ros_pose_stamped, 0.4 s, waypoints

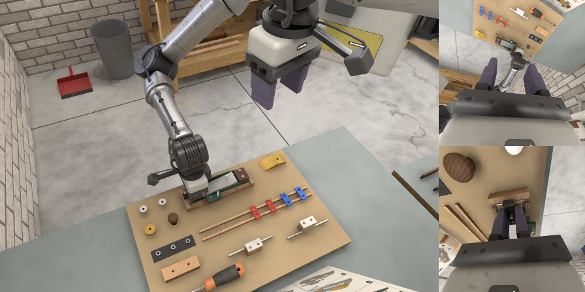R 443 -184 61, 0 0 -100, -57 -82 0, 16. L 439 -1 502, 0 0 -100, 93 -36 0, 52. Base. Camera 807 115 808, -56 -33 -76, -52 86 0
right_pose: {position: {x: 0.4430, y: -0.1844, z: 0.0606}, orientation: {x: -0.954, y: 0.299, z: -0.001, w: 0.001}}
right_gripper: {position: 0.0155}
left_pose: {position: {x: 0.4392, y: -0.0013, z: 0.5019}, orientation: {x: -0.825, y: -0.566, z: -0.002, w: 0.001}}
left_gripper: {position: 0.0519}
base: {forward: 0.0000, left: 0.0000, turn_left: 0.000}

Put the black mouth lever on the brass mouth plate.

right_pose: {position: {x: 0.4430, y: -0.1845, z: 0.0601}, orientation: {x: -0.954, y: 0.299, z: -0.002, w: 0.001}}
right_gripper: {position: 0.0305}
left_pose: {position: {x: 0.4389, y: -0.0011, z: 0.5019}, orientation: {x: -0.825, y: -0.566, z: -0.002, w: 0.001}}
base: {forward: 0.0000, left: 0.0001, turn_left: 0.000}
